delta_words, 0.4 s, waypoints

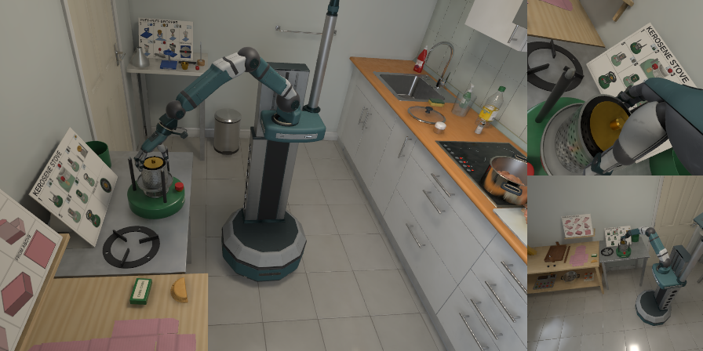R -353 870 1145, 0 100 1, -81 1 -59, 96, tips 15 -8 124, 24 104 124, 6 103 126. Base. Camera 1070, 6 61 79, 99 -10 0

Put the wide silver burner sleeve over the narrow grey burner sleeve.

R down 1 tipaway 0t496492497i502510496m500513497 B500500500
